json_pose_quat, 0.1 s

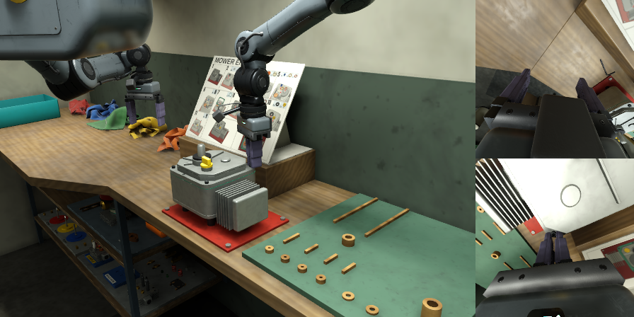R 441 -180 145, 0 -1 -100, 71 70 0, 9. L 590 229 193, 0 0 -100, 0 -100 0, 94. Base. Camera -512 -499 521, 88 34 -34, 34 -94 -4
{"right": {"position": [0.441, -0.180, 0.145], "rotation": [0.003, 0.387, 0.922, -0.003], "gripper": 0.009}, "left": {"position": [0.590, 0.229, 0.193], "rotation": [0.000, 1.000, 0.000, 0.000], "gripper": 0.094}, "base": [0.000, 0.000, 0.000]}

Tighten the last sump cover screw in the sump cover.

{"right": {"position": [0.442, -0.180, 0.145], "rotation": [0.004, 0.376, 0.927, -0.002], "gripper": 0.007}}
